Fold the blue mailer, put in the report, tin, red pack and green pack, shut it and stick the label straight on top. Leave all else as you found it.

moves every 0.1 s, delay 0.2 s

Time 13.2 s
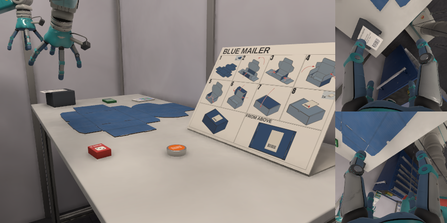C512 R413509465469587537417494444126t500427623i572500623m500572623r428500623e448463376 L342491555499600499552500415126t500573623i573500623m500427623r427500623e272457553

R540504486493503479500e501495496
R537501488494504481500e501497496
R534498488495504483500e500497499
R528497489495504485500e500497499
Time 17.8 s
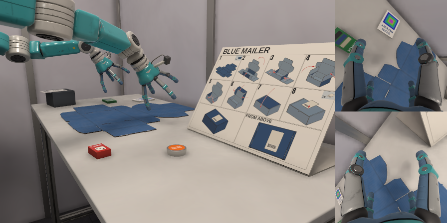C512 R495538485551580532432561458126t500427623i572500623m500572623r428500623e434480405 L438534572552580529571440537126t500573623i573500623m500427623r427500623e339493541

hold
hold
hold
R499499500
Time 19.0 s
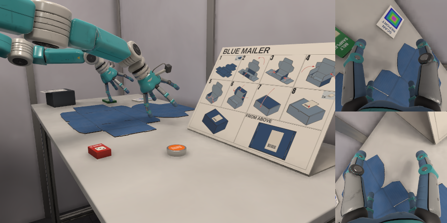C512 R495544485552579532433561458126t500427623i572500623m500572623r428500623e431483408 L441544573553579532567438541126t500573623i573500623m500427623r427500623e343496536

R500513498 L496511499
R499513499 L497512499
R499509500 L498509500
R500506499 L499506500500499500500
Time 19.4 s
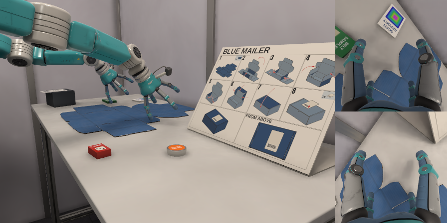C512 R495547485552579532433561458126t500427623i572500623m500572623r428500623e429485409 L441546573553579532567438541126t500573623i573500623m500427623r427500623e343497536

R499504499 L500505499
R499505499e493503505 L500504499
R500506500e491503506 L500505499
Rm500503499e494503504
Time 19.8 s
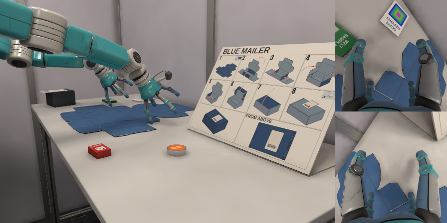C512 R495550485552579532433561458126t500427623i572500623m500571624r428500623e427486412 L440549573552579533567438541126t500573623i573500623m500428623r427500623e343498535

R501506500501501499500 L501505500
Rm500505498 Lm500497499
Rm500505498 L501505500500500499500
Rm500506498 Lm500497499
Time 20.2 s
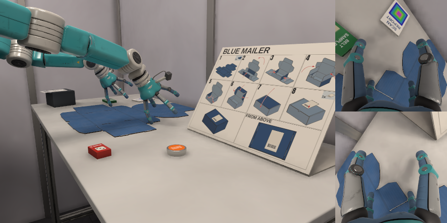C512 R495550485551580532432560458126t500427623i572500623m500570624r428500623e425486414 L440549573552579533568439541126t500573623i573500623m500429624r427500623e344497534

R501505501m500507498
R498501502m500507497 L500502496m500496499
R494499501501499499500m500508497 L498499493
R492499499m500508496e515496483 L497498492m500495498e492508501
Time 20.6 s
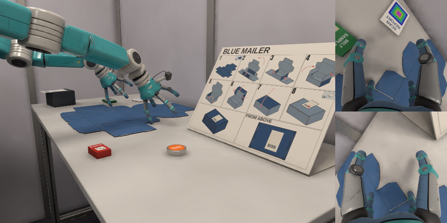C512 R495550485551580532432560458126t500427623i572500623m500570624r428500623e425486413 L440549573552579532568439541126t500573623i573500623m500429624r427500623e344497534

R492500498 L496498492500499499500m500495497
R493500497 L496499492m500496498
R495500494 L496499493
R493500489 L494499490
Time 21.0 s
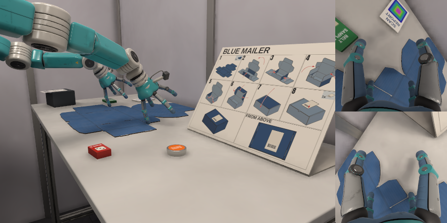C512 R492550485552579533433561458126t500427623i572500623m500573623r428500623e431485407 L439549569552579532567439542126t500573623i573500623m500427623r427500623e341500535

R491501484m500505498 L491499486
R488501480 L488499482
R486501478 L486499479
R485501476 L485500477
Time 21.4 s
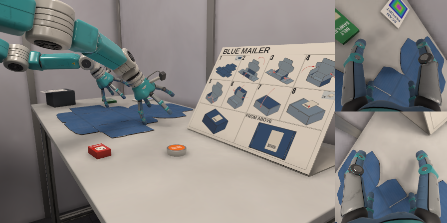C512 R489550480552579533433562458126t500427623i572500623m500573623r428500623e438483397 L436549564552579533567439542126t500573623i573500623m500427623r427500623e336503537

R484501474m500505498 L485500476
R484501473 L485500475
R484501473 L485500475
R485501475 L485500477m500497498
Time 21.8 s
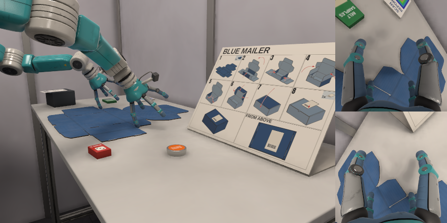C512 R484549472552579533433562458126t500427623i572500623m500573623r428500623e443482388 L431549556552579533567438542126t500573623i573500623m500427623r427500623e330506538

R486502477 L486500478
R488502479e505497482 L488500480
R489502481 L490499483
R492501486 L493499489
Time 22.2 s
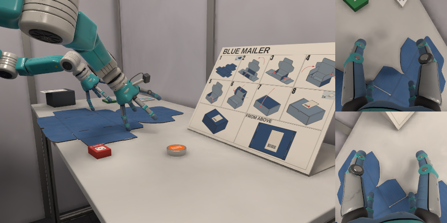C512 R478549462552579533433562458126t500427623i572500623m500572623r428500623e446481377 L425549546552579533567439542126t500573623i573500623m500428623r427500623e325510538

R494501491 L496499493m500496499
R497501495m500507497 L498499496
hold
Rm500507496
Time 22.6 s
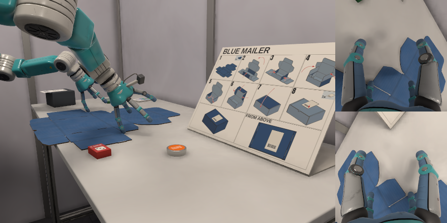C512 R475549457552579533433562458126t500427623i572500623m500572624r428500623e447480372 L422549541552579533567439542126t500573623i573500623m500427623r427500623e323512538

hold
R498501498
R496501496m500507497
R494501495
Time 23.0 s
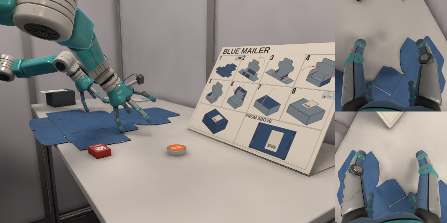C512 R475549457552579533433562458126t500427623i572500623m500572623r428500623e447480372 L421549541552579532567439542126t500573623i573500623m500427623r427500623e323512538

R496499495 L500498501
R499496497m500507497 L500494501
R500486498500500500500 L498482496498497500500
R500476498501499501500m500503499 L496472488496494502500m500501500
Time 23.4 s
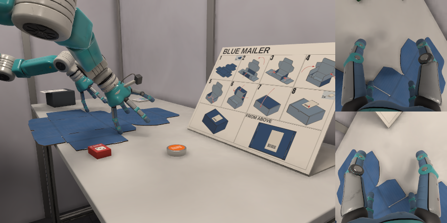C512 R473549455552579533433561458126t500427623i572500623m500574622r428500623e447480370 L422549541552579532567439542126t500573623i573500623m500426623r427500623e323512538

R501476497503496502500m500497502 L494476480494492503500m500502501
R501483496506494504500m500494503 L493486473493490504500m500502501
R501488496507493505500 L492493468491487505500e516497493
R501491495506493505500 L491497466490485506500e517491497
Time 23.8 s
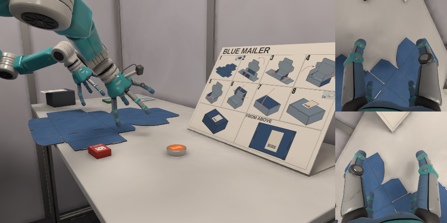C512 R474542455549579537433561457126t500427623i572500623m500577621r428500623e448476367 L420540535546583531565444552126t500573623i573500623m500426623r427500623e326510538

R502494495507492505500 L490499466489486506500m500501500e517488498
R502496495508491506500 L490499466489486506500e516488498
R502495495508491506500 L490498465489486506500e517488497
R502495495507492506500 L490499464489485506500e517490496
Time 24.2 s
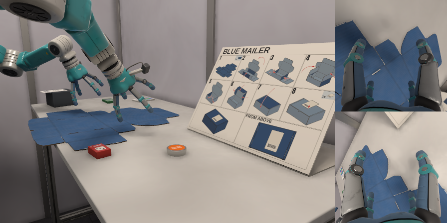C512 R474539453537578550433560456126t500427623i572500623m500573623r428500623e449473359 L416540520533591527555459572126t500573623i573500623m500427623r427500623e333507536

R502496495507492506500 L490499465489485506500e516490495
R502496496507492505500 L490499465489485506500e515490495
R502495495508492506500 L490499465489486506500e514490495
R502495495508492506500 L490501465490488505500e513490496
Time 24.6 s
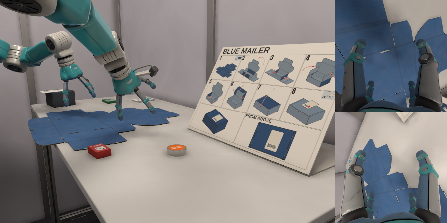C512 R475537451523575562433559454126t500427623i572500623m500573623r428500623e449471353 L411540505519597518540476588126t500573623i573500623m500428623r427500623e340502534

R503495495508492505500 L490503462492490504500e512495492
R503496495507492505500 L489506458494492503500e512503486
R502496495508491506500 L488509455496495502500e513502485
R501496496508490506500 L488512453e514504483
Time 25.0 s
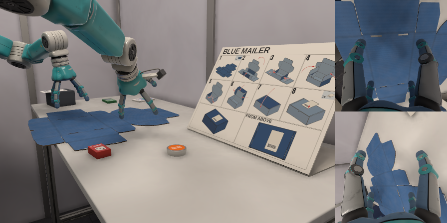C512 R476536450509568572434558453126t500427623i572500623m500573623r428500623e448472348 L407541489510599508525490596126t500573623i573500623m500428623r427500623e346499532

R502496496508491506500 L488514451
R501496496507492505500 L488514453
R500497497505495503500 L492508470
L497502489
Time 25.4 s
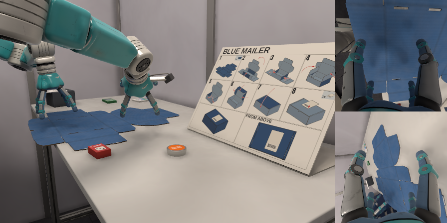C512 R477535448491559580435558451126t500427623i572500623m500573623r428500623e445485345 L401548466509599506523492597126t500573623i573500623m500428623r427500623e353503521

hold
hold
Rt500501500
Rt500515506i493500503m500492503r507500503
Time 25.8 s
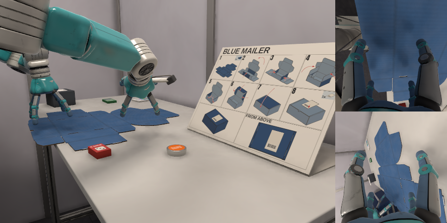C512 R477534448489557581435558451126t500427623i572500623m500573623r428500623e445486345 L401549463509599506523492597126t500573623i573500623m500427623r427500623e354504519

R499498500t500543509i478500507m500476508r522500507
Rt500567501i459500508m500457508r541500508
Rt500577482i458500505m500458505r542500505
Ri464500501m500465500r536500501
Ri479500499r521500499
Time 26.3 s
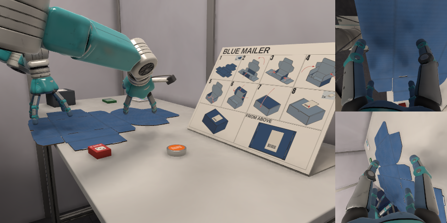C512 R477534448489557581435558451071t500469632i553500630m500552630r447500630e445486345 L401549463509599506523493597126t500573623i573500623m500427623r427500623e354504519

hold
Rm500498500
R500500500501500500500m500498500 L499500499
R503510503507503500500m500497499 L498507498
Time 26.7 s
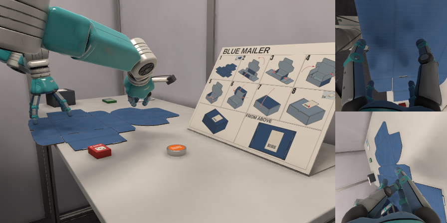C512 R477534448490557581435558451000t500518615i519500631m500523631r481500631e445486345 L401549463509599506523493597126t500573623i573500623m500427623r427500623e354504519

R506522505514506501500t500504497m500495499 L497514497
R508528505517507501500 L497516497
R508526505516506501500m500497500 L498514498
R504516503510504501500t500504497 L498510499501501498500
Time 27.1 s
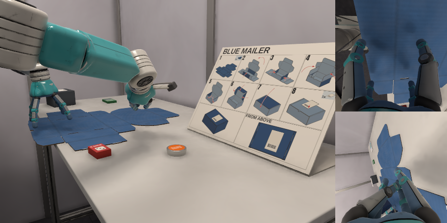C512 R478539449493548587433562460000t500519615i518500631m500524632r482500631e442495346 L400552463509599506523493597126t500573623i573500623m500427623r427500623e353505518

R501504501504502500500 L498506499503500495500
R500498499m500494499 L497503498505500492500
Rm500493498 L497502497506500490500
L496503498506500490500
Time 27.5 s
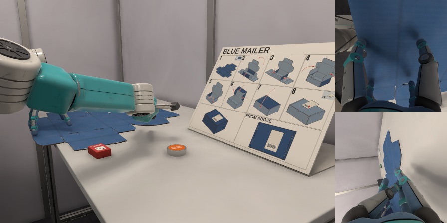C512 R481546451498534594430566474000t500519614i518500631m500527632r482500631e436507349 L400557462512599508523490597126t500573623i573500623m500427623r427500623e352508518

Rm500497499 L496503498506500490500
Rt500503497 L496504498506500490500
L497504499506500490500
L497503499506500490500
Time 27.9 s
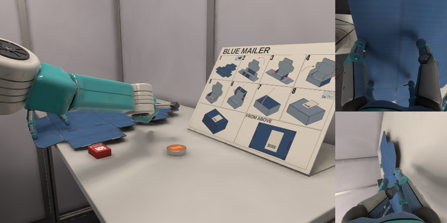C512 R481546451498534594430567474000t500519614i518500631m500524631r482500631e436507349 L399558462526595516521478595126t500573623i573500623m500428623r427500623e351509517

Rt500504496 L497502499505500491500
Rt500505496 L497502499505500492500i499500501
Rt500505495 L498501500505500492500m500499500
Rt500504496 Li498500501
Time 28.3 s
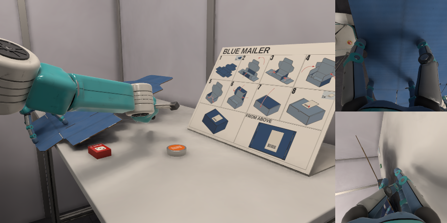C512 R481546451498534594430567474000t500520613i518500631m500525631r482500631e436507349 L398559461539589523517468593126t500573623i573500623m500427623r427500623e351510516

L500500500501500498500
Rt500504496
Rt500505495 Lm500501500
L500500501501500499500
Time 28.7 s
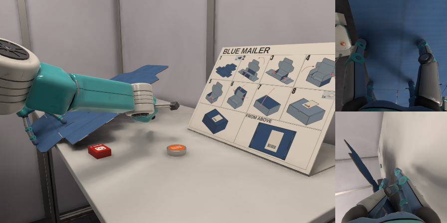C512 R481546451498534594430567474000t500521613i518500631m500526631r482500631e436507349 L398559461545585527515463592126t500573623i573500623m500426623r427500623e351511515

Rt500503497 L499500500502500496500
Rt500505495 L498500500504500493500m500501501
Rt500503497 L498500499505500492500i498500500e505496497
Rt500505495 L498500499504500492500e509491497
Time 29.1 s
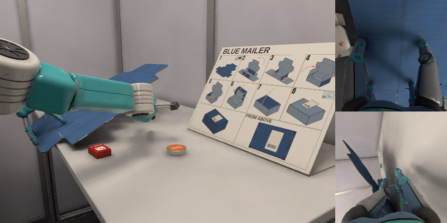C512 R481546451498534594430567474000t500521612i518500631m500526631r482500631e436507349 L398559461546584529514461591126t500573623i573500623m500427623r427500623e351511515

Rt500502497 Li499500500
Rm500497499
hold
Rt500502498m500497499
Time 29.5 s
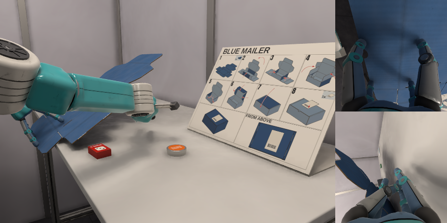C512 R481546451498534594430567474000t500521612i518500631m500526631r482500631e436507349 L397559461554578533510455589126t500573623i573500623m500427623r427500623e353509514

Rt500503498m500497499 Lm500501500
R499499503500499500500
R499500518502495500500m500497499
R497501534503490500500
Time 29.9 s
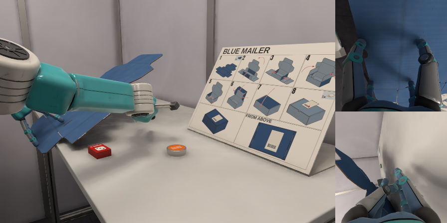C512 R481546451498534594430567474000t500520612i518500631m500525631r482500631e436507349 L397559460554578533510455589126t500573623i573500623m500427623r427500623e353509514

R493501541503489500500 Li499500501
R489501541502490500500
R484500540501492500500
R481499541501493500500 Li498500501
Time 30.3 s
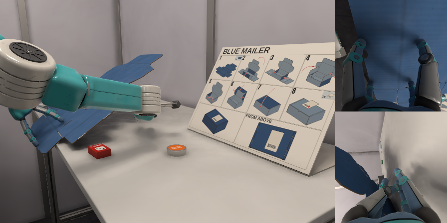C512 R479547465485530594434567468000t500521612i518500631m500525630r482500631e436507372 L397559461554578533510456589126t500573623i573500623m500427623r427500623e353509514

R480499540500494500500
R481499536500496500500
R487499521500498500500
hold
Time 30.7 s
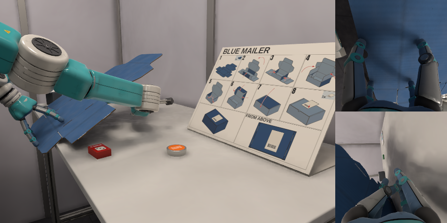C512 R471547481476529593437568462000t500521612i518500631m500525630r482500631e433504388 L397559461554578533510455589126t500573623i573500623m500427623r427500623e353509514

R500499499
hold
Lm500501500
hold
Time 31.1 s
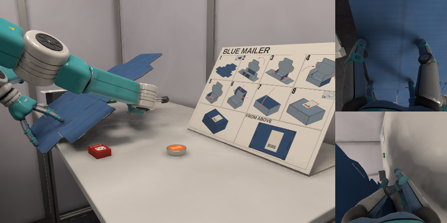C512 R468547486474529592437568461000t500521612i518500631m500525630r482500631e430502396 L397559460554578533510455589126t500573623i573500623m500427623r427500623e353509514

L501499501500500500500
L502500502497500505500
L503500503493500511500m500501501
L504500503491500514500
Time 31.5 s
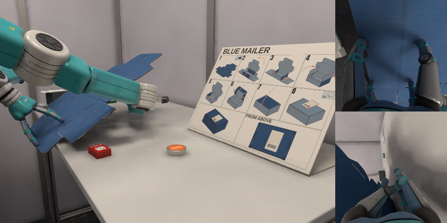C512 R468547486474529592437568461000t500521612i518500631m500525630r482500631e430502396 L397559461553578533510456589126t500573623i573500623m500428623r427500623e353509514

L504500503492500514500
Rr499500500 L504501503492500513500
L504501503491500513500
Rr499500500 L505502504491500514500
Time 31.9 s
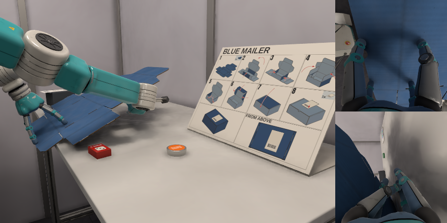C512 R468547486474529592437568461000t500521612i518500631m500525630r482500631e430502396 L398559461537590524517468593126t500573623i573500623m500427623r427500623e353507517

Rr500500499 L505504504491500514500
L505505505491500515500t500498501
Rm500496500 L506506505490500515500i498500501
R502498501499500500500r499500501 L507509505490501515500
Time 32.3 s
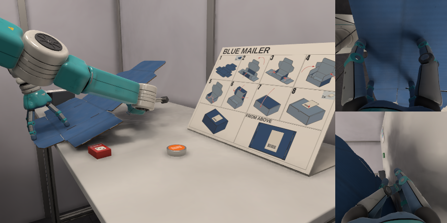C512 R468547486474529592437568461000t500521612i518500631m500525630r483500630e430502396 L399559461517598511522485596126t500574623i573500623m500428624r427500623e353506518

R501498501m500496500r497500501 L506511505491501513500r501500501
Rm500497499r499500501 L504511504493501509500t500497501
Li499500500m500500499r502500501
Rr501500500
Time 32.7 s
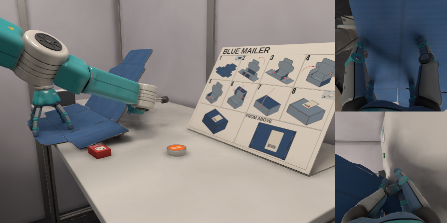C512 R468547486474528592438568461000t500521612i518500631m500525631r482500630e430502396 L400559462502600502522498597126t500574623i572500624m500428624r426500623e353505518

Rr501500500 Lt500496502r503500501
Rm500497500r499500500
Lt500495502m500500501
hold
